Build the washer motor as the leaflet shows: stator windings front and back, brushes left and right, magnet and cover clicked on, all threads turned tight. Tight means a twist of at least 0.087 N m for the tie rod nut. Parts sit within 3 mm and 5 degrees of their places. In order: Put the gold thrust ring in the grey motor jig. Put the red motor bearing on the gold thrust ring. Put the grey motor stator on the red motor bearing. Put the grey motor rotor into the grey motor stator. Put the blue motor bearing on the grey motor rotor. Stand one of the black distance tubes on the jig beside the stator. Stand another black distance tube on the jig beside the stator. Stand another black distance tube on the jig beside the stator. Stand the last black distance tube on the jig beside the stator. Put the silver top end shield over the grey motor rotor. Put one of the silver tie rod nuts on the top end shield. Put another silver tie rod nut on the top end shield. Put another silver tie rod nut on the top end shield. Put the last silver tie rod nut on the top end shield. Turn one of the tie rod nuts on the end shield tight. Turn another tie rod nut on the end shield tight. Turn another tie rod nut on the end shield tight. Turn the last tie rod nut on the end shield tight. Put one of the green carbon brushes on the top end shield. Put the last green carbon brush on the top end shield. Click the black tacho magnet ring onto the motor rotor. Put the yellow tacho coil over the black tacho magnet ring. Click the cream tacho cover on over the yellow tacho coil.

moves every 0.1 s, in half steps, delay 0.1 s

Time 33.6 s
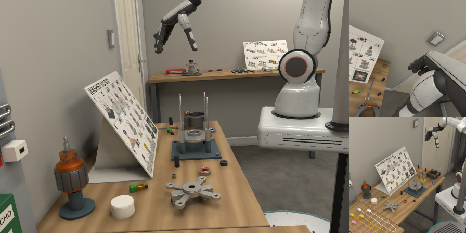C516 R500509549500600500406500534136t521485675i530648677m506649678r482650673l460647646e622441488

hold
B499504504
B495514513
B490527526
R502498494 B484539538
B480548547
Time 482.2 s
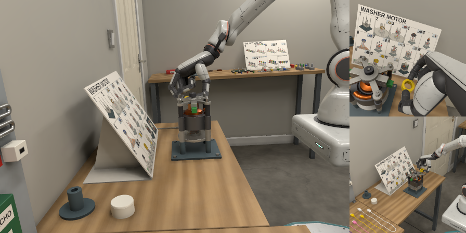C516 R510553495493594466401498516018t524539654i524593657m509564589r486561579l469559572e625441472

R505440412500498500500
R505462409
R503484418
R501500438499500502500
R501508466
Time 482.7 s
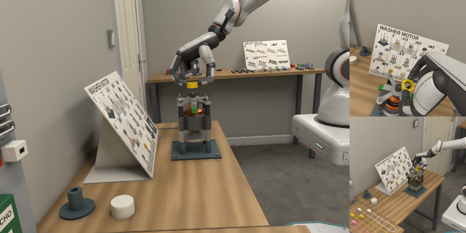C516 R511539473493594467401498515018t524539654i524593657m509564589r486561579l469559572e640440464

hold
R501500498
hold
hold
R500504503499500502500
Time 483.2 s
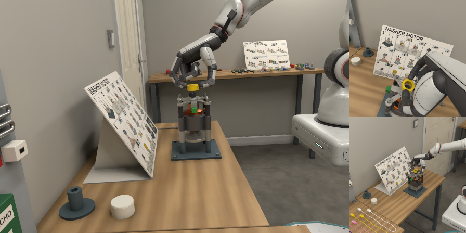C516 R511540468492594467401498515018t524539654i524593657m509564589r486561579l469559572e641440464

R499510504499500504500
R499516504499500504500
R499516502
R500516500
R503516500
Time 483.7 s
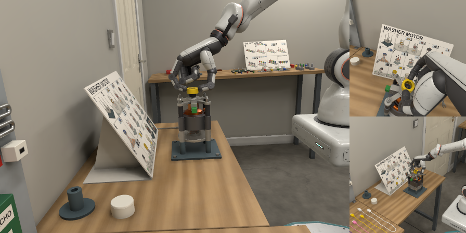C516 R511543468490593466401495515018t524539654i524593657m509564589r486561579l469559572e639440465

R502512501
hold
hold
Rt500505499
Rt500502500i501497499
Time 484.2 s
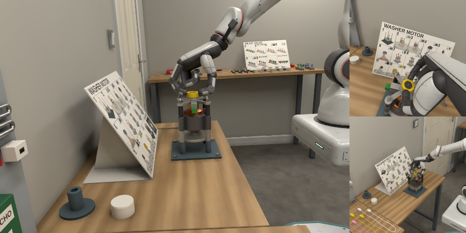C516 R511546468490593466401495516018t524539654i524593657m509564589r486561579l469559572e638440465

Rt500500499i500500501
Rt500499500i500501500
R500500500t500499500i500502500
Rt500498500i500502499
Rt499496500i499503499
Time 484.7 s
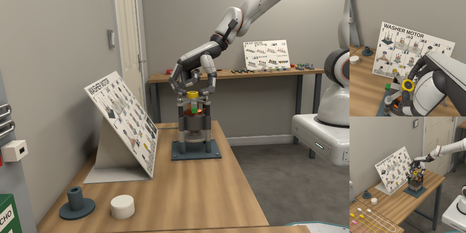C516 R511546468490594466401495516021t524537655i524595657m509564589r486561579l469559572e638440465

Rt499495500i499505500m500498507r500499502l500499502
Rt499497500i499504500m500499508r500497509l501497507
Ri500502500m500500508r500498506l501498505
Rm500500509r500496506l501498508
Rm500499508r500497505
